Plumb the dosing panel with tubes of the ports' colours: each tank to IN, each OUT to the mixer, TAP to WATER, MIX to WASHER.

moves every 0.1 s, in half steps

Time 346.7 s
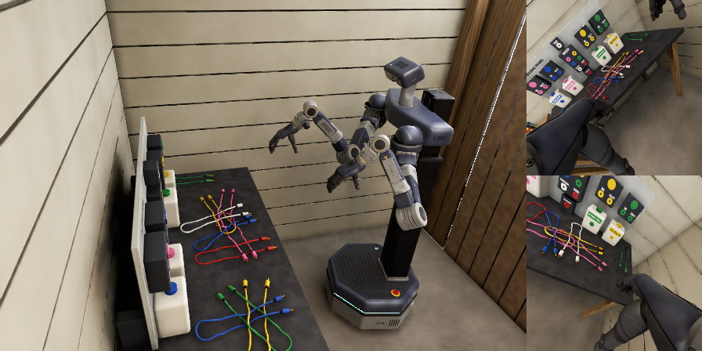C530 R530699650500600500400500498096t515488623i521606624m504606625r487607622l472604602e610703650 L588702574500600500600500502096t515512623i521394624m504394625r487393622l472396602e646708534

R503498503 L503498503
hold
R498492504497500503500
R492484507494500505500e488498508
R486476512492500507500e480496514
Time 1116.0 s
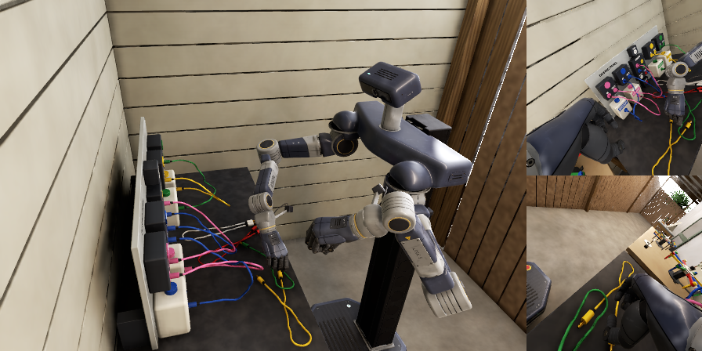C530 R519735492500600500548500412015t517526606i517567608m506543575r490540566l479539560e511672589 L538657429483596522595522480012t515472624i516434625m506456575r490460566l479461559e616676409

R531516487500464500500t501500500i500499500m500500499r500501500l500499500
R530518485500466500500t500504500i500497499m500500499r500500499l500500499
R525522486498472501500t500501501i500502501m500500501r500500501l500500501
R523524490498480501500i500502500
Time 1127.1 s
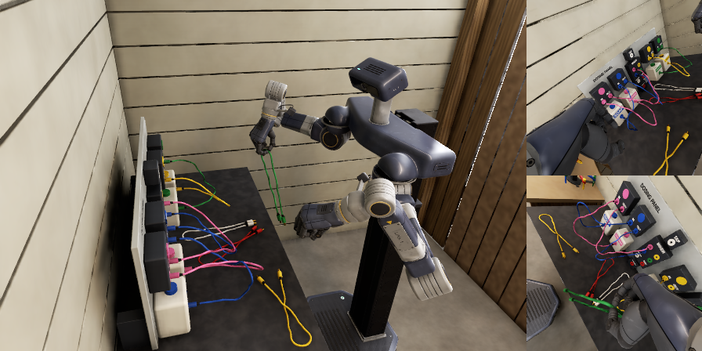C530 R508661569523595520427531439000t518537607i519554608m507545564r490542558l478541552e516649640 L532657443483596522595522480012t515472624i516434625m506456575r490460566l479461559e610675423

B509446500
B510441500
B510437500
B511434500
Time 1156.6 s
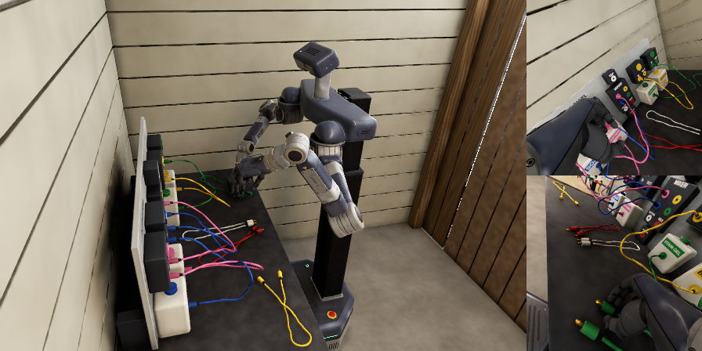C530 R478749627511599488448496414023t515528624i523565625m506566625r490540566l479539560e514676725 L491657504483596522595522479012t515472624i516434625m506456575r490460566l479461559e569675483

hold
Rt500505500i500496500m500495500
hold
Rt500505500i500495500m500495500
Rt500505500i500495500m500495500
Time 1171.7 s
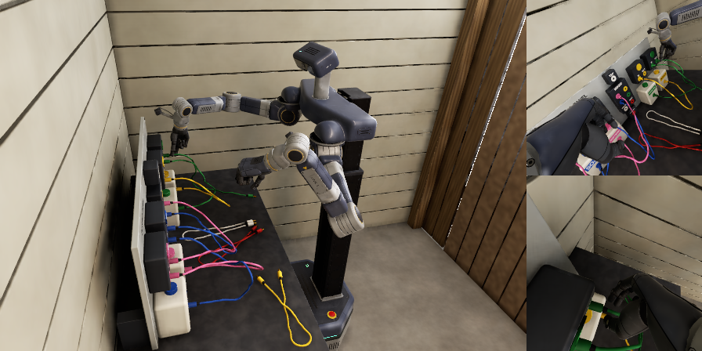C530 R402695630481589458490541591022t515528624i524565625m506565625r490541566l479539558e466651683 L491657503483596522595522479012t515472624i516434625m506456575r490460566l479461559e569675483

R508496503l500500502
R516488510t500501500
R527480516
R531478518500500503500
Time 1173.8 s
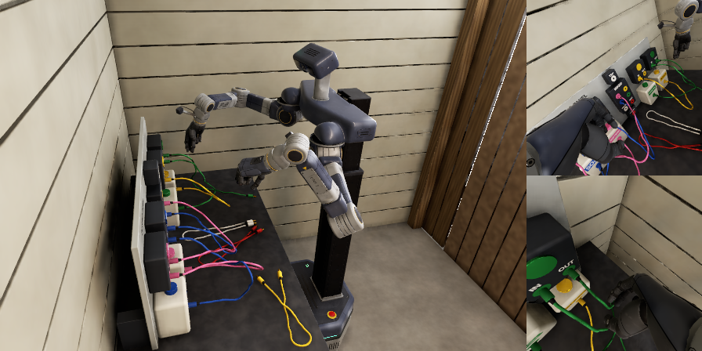C530 R422692635496591459452534581021t515529624i524565625m506565625r490540566l479539560e476650701 L491657503483596522595522479012t515472624i516434625m506456575r490460566l479461559e569676483

R523512496504462505500
R523514496504464505500
R523516496504464505500
R523518496504464505500i500501500e515508521
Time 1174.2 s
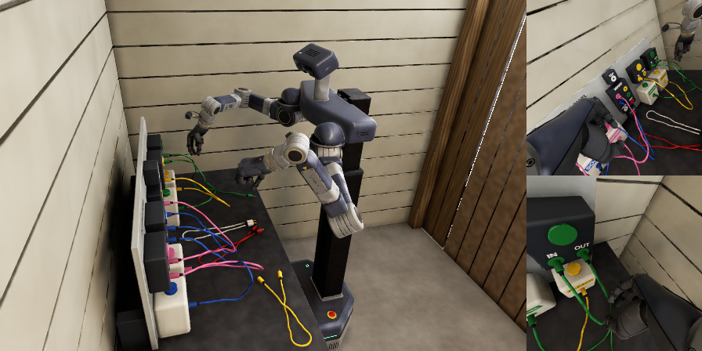C530 R427696634505593463428529563022t515528624i524565625m506565625r490540566l479539560e479653705 L491657503483596522595522479012t515472624i516434625m506456575r490460566l479461559e569676483

R525520495504464505500
R523520493502464506500
R525522495502462506500
R523522496502462506500
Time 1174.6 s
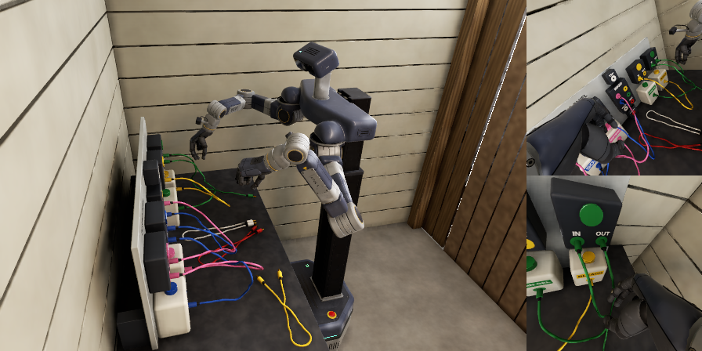C530 R433701632511594468412524540022t515528624i524565625m506565625r490540566l479539560e483656710 L491657503483596522595522479012t515472624i516434625m506456575r490460566l479461559e569676483

R525522495501464507500e521516519
R526524496501464507500e524512522
R529526497501464507500
R529526497501464507500m500501500
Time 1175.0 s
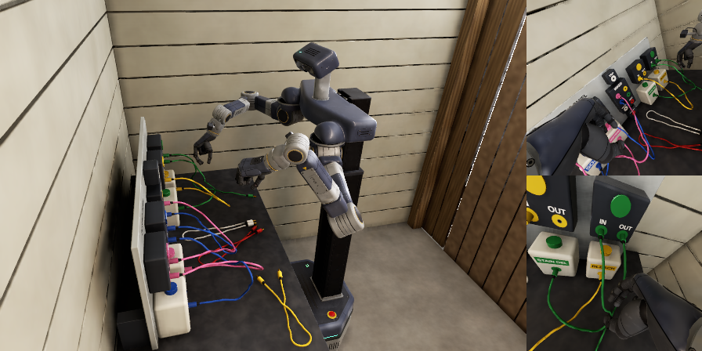C530 R438706631515595473403519514022t515528624i524566625m506565625r490540566l479539560e488660714 L491657503483596522595522479012t515472624i516434625m506456575r490460566l479461559e569676483

R529526497500464506500
R530528498500464506500
R531528500498462507500e533522517
R533530498498462507500t500499500i500501500e533518517
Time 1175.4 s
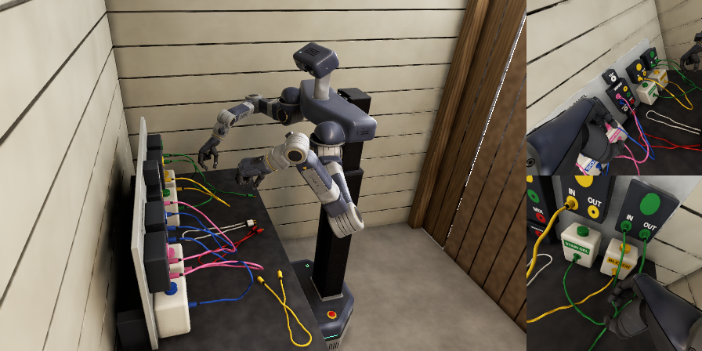C530 R444713631517596477402514486023t515528624i524566625m506566625r490540566l479539560e495665718 L491657503483596522595522479012t515472624i516434625m506456575r490460566l479461559e569675483

R534530500498464507500e533516517
R534530500498464507500
R536528499497464505500
R537528500497464505500
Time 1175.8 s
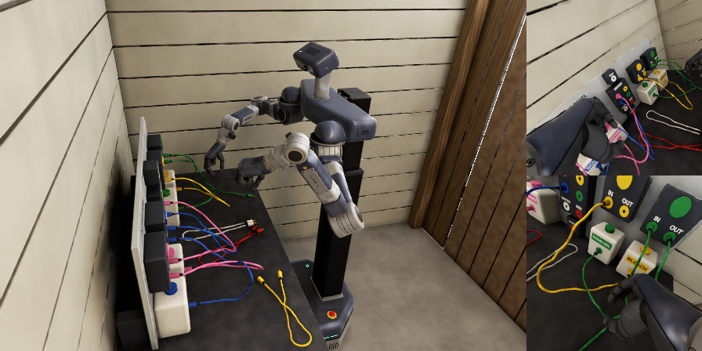C530 R451719630518596480408510463024t515527624i524566626m506566625r490540566l479539560e502669722 L491657503483596522595522479012t515472624i516434625m506456575r490460566l479461559e569676483

R537528503497462505500
R538528504497462505500
R538528504497464505500e528508511
R538528502494464505500e525508508
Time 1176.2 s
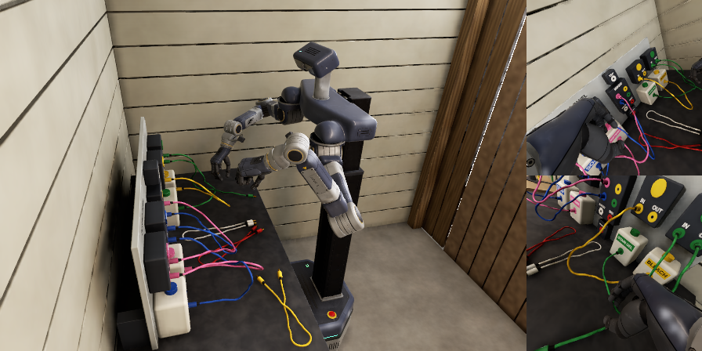C530 R460726631519597483424504436024t515527624i524566626m506566625r490540566l479539560e509672724 L491657504483596522595522479012t515472624i516434625m506456575r490460566l479461559e569676483

R537526503494462505500
R538526504495462504500
R538524504495462504500
R537522503495462504500
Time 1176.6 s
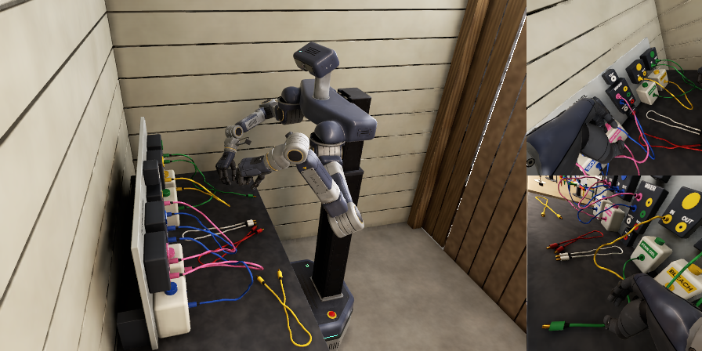C530 R467731631520597485442500419024t515527624i524566626m506566625r490540566l479539560e514675725 L491657504483596522595522479012t515472624i516434625m506456575r490460566l479461559e569675483

R537520503494464502500
R535520504494464502500
R534518503494468502500
R533516501496476501500
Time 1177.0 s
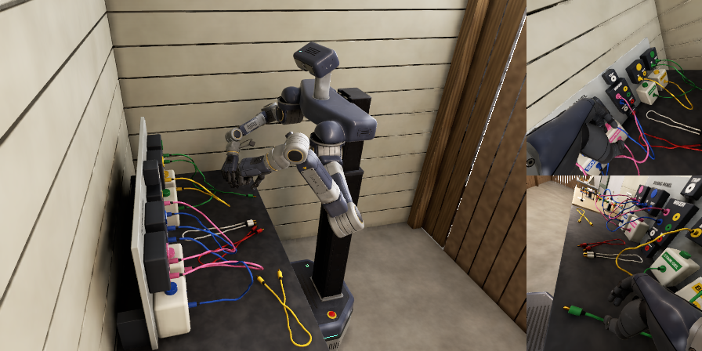C530 R475736632522596486468494405024t515527624i524566626m506566625r490540566l479539560e517680724 L491657504483596522595522479012t515472624i516434625m506456575r490460566l479461559e569675483

R525512502498486501500
R518508503
R511502501500498500500
hold
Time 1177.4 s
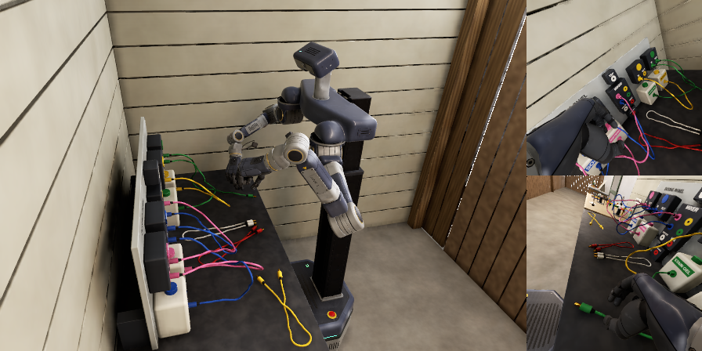C530 R479738632523597487475493404024t515527624i524566626m506566625r490540566l479539560e519681724 L491657503483596522595522479012t515472624i516434625m506456575r490460566l479461559e569675483

hold
hold
hold
R509506498500498503500e498496501
R517512496501496504500i500499500
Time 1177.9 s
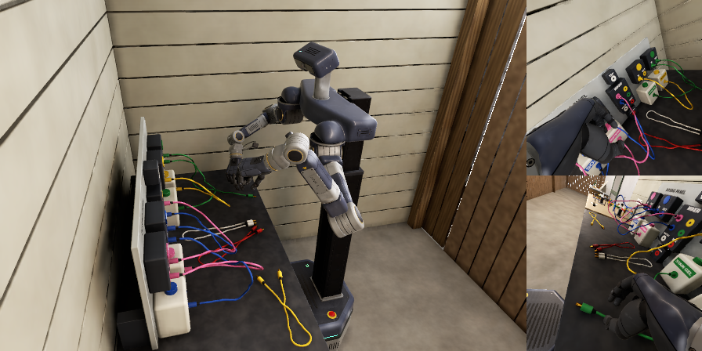C530 R480739631522597488476493403024t515527624i524566626m506566625r490540566l479539560e519681724 L491657504483596522595522479012t515472624i516434625m506456575r490460566l479461559e569676483

R529520494502494506500t500501500
R535528491504494507500
R533530490504494507500
R529528491502494506500
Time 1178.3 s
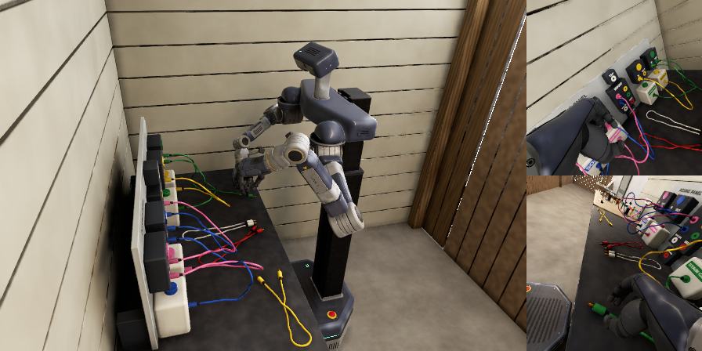C530 R487745629518598491481494402023t515528624i524566626m506566625r490540566l479539560e520682724 L491657503483596522595522479012t515472624i516434625m506456575r490460566l479461559e569675483

R520524496
R510520499501498502500
R504516502
R503510500
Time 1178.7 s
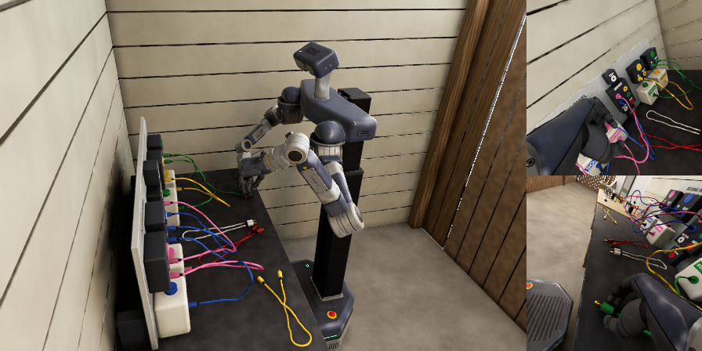C530 R489749629517598492482495402023t515528624i524566626m506566625r490540566l479539560e521684724 L491657503483596522595522479012t515472624i516434625m506456575r490460566l479461559e569675483

hold
R501502502
hold
Rt500504500i500495500m500496500
hold
Ri500494500m500495500
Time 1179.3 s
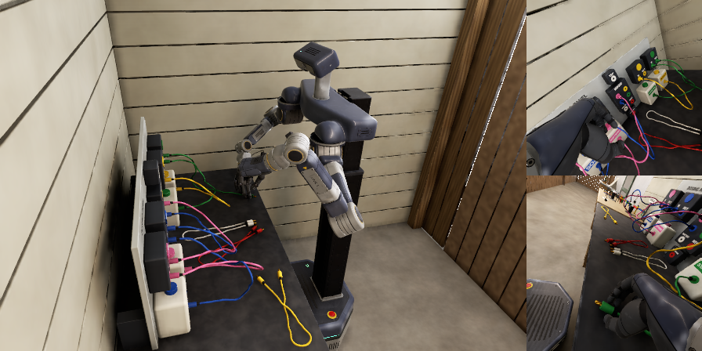C530 R489749629517598492482495402020t515529624i524563626m506564625r490540566l479539560e521684724 L491657503483596522595522479012t515472624i516434625m506456575r490460566l479461559e569676483

Rt500504500i500494500m500495500
Rt500504500i500494500
Rt499500500i500499499m500495500
Rm500495500
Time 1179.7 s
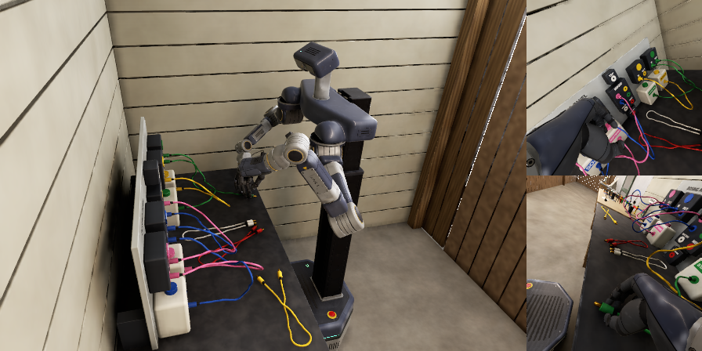C530 R489749629517598492482495402012t515531625i524558626m506558625r490540566l479539560e521684724 L491657503483596522595522479012t515472624i516434625m506456575r490460566l479461559e569676483

Ri499500499m500495500
Rt500503500i499499500m500501500
Rt501511497i499495499m500498498r500500499l500500499
Rt502520494i499491497m499494497r500500497l501500497
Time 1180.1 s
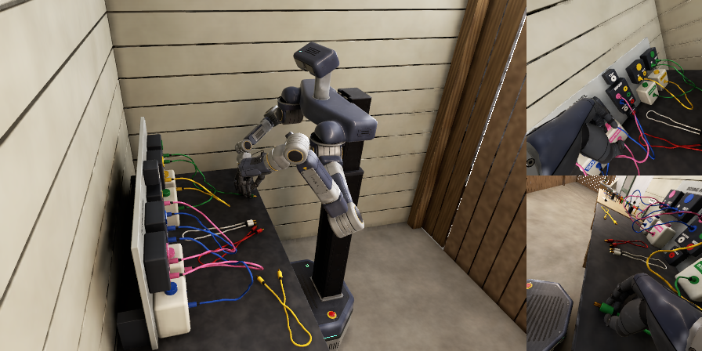C530 R489749629517598492482495402012t515531625i524558625m506557625r490540566l478539560e521684724 L491657503483596522595522479012t515472624i516434625m506456575r490460566l479461559e569676483

Rt502523492i498489496m499491496
R501498502m499491496r500500497
R501494502m500491496r500500497l501500498
R501484502l500500498
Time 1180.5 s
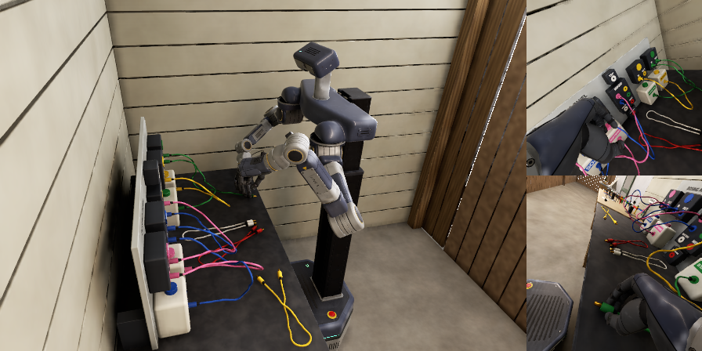C530 R489749629517598492482495402009t515534624i523558625m506556625r490540562l479539556e521684724 L491657503483596522595522479012t515472624i516434625m506456575r490460566l479461559e569676483

R501472502t502521492i498488496r500500497l500500498
R501460502m499490496r500500497l500500498
R503450500t501515495i499491497m499493497l500501498
R503438500r500501497l500501498e492470509
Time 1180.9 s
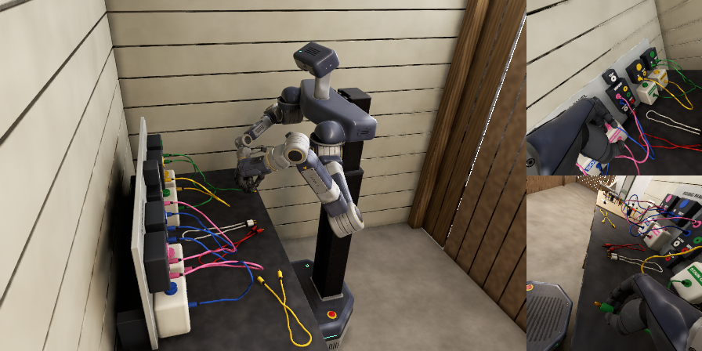C530 R489741629517598492482495402009t515534624i524558626m506556625r490540559l479540554e521680725 L491657504483596522595522479012t515472624i516434625m506456575r490460566l479461559e569675483

R503428500l500501498e491464511
R503432500e492470509
R501448502t502517495i498491497m499492497r499501499l500501499e492476507
R501468502t502519493i498490496m499491496l500501499
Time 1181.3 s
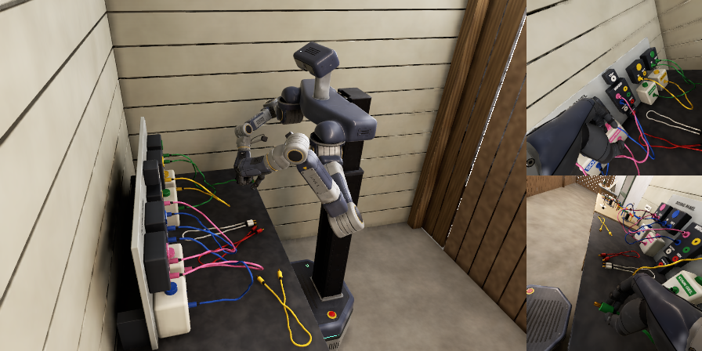C530 R489727629517598492482495402009t515533624i524558626m506556625r490541557l478541552e519674727 L491657503483596522595522479012t515472624i516434625m506456575r490460566l479461559e569676483

R501486502r500501499
Rr500501499
Rr500502499
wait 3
R502500499
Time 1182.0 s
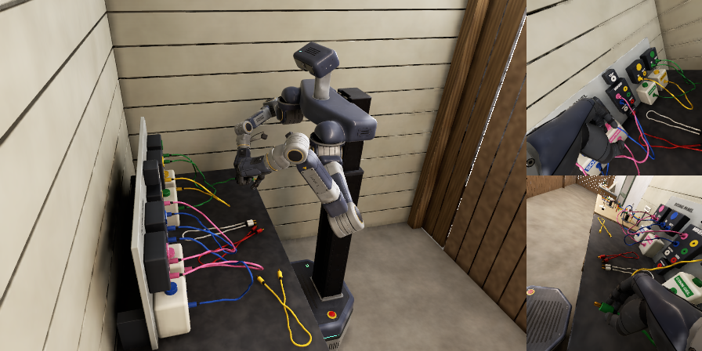C530 R489725629517598492482495402009t515533624i524557625m506556625r490543556l478542551e519673727 L491657503483596522595522479012t515472624i516434625m506456575r490460566l479461559e569675483

hold
hold
hold
R501488502499504498500
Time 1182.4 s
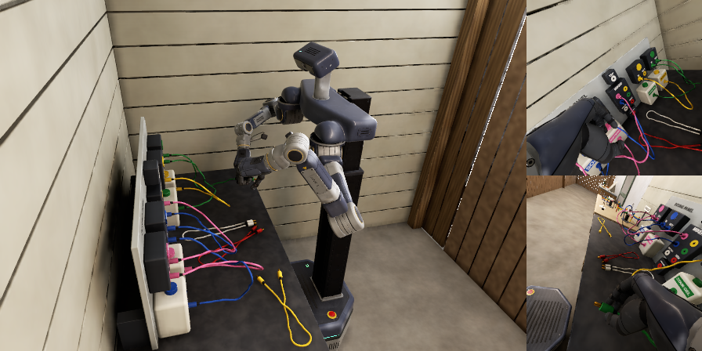C530 R489725629517598492482495402009t515533624i524557625m506556625r490543556l478542551e519673727 L491657503483596522595522479012t515472624i516434625m506456575r490460566l479461559e569675483

R500474503500508497500
R495456504502512493500
R494438502504518489500
R493428504505522488500e484452506
